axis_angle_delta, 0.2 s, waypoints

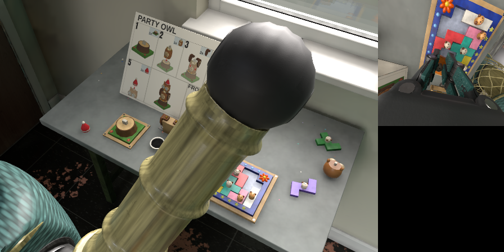R 617 -261 860, -1 -2 -100, -100 -2 1, 16. Base. Camera 33 -471 1709, 56 33 -76, 51 -86 0

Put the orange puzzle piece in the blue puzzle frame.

position: 0.5 1.1 -1.6; rotation: 0.10 -0.03 1.00 8.4; gripper: 0.0
base: 0.0 0.0 0.0
